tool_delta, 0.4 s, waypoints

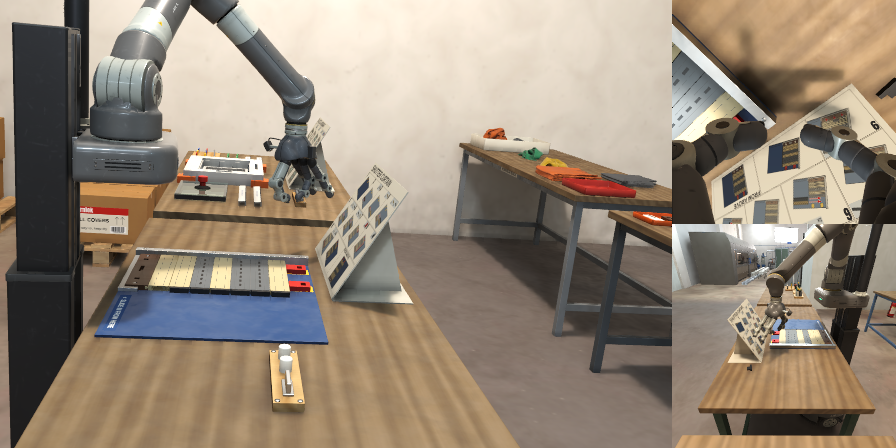R -84 387 1852, 2 100 -4, 60 2 80, 29, tips 0 -27 158, 30 124 157, 0 25 160, -30 125 157. Base. Camera 541, 2 23 97, 100 -9 0

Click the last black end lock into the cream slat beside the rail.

R524622547504497521501t500500500i500500500m500500499r500500500 B500500500
